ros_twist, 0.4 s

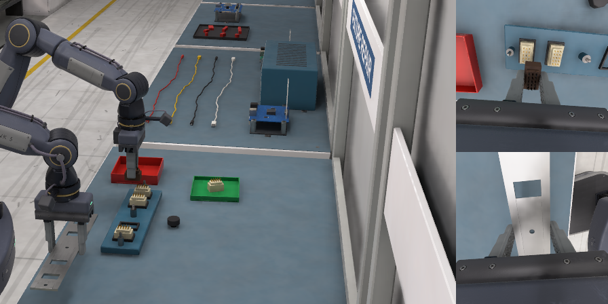R 342 -297 90, 0 0 -100, -98 22 0, 53. L 485 77 97, 0 0 -100, -22 -98 0, 23. Camera 470 -1727 886, 13 92 -38, 99 -13 3

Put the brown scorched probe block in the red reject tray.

right_twist: {linear: {x: 0.000, y: -0.001, z: -0.001}, angular: {x: 0.00, y: 0.00, z: 0.00}}
right_gripper: {position: 0.044}
left_twist: {linear: {x: 0.020, y: 0.229, z: -0.003}, angular: {x: 0.00, y: 0.00, z: 0.00}}
left_gripper: {position: 0.000}
